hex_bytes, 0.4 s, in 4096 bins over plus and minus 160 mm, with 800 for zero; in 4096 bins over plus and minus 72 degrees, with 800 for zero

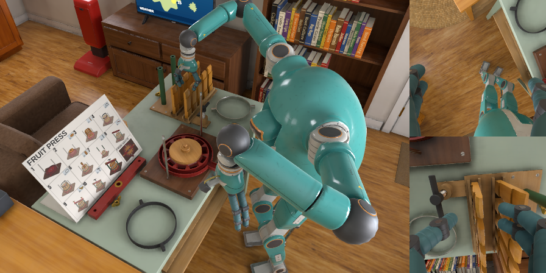R -76 936 1245, -5 100 2, -87 -5 49, 52, tips 0 -35 145, 12 34 147, -12 34 147. L 60 761 506, -1 100 1, -47 -1 88, 126, tips 0 75 145, 12 -74 147, -12 -74 147. Base. Camera 1129, 0 71 70, 100 0 0

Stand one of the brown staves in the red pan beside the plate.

82481C96A8018027E8B8E8008528018007B08018007B17FD800800800800800800000800800800800800800800800800800800800
